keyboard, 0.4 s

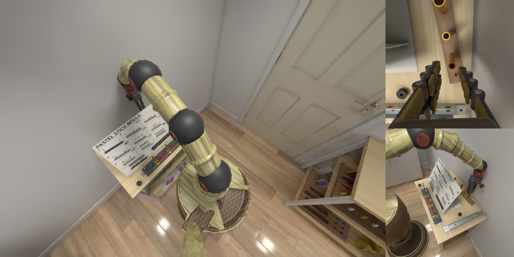R -385 831 658, 2 100 -1, -76 2 65, 32. Base. Camera 1755, 1 86 50, 100 -1 0

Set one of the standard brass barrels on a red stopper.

> a5 f2 s2
